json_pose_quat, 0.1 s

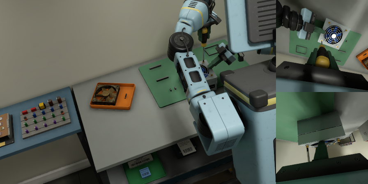R 553 22 113, 2 81 -59, -100 2 0, 0. L 605 39 267, 0 -1 -100, -12 99 -1, 31. Base. Camera -572 575 1235, 69 -10 -71, -26 -96 -13
{"right": {"position": [0.553, 0.022, 0.113], "rotation": [0.323, -0.624, 0.638, 0.315], "gripper": 0.000}, "left": {"position": [0.605, 0.039, 0.267], "rotation": [0.002, 0.059, -0.998, 0.005], "gripper": 0.031}, "base": [0.000, 0.000, 0.000]}

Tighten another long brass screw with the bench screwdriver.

{"right": {"position": [0.553, 0.022, 0.105], "rotation": [0.316, -0.625, 0.642, 0.313]}, "left": {"position": [0.606, 0.040, 0.264], "rotation": [-0.001, -0.041, -0.999, 0.006], "gripper": 0.000}}
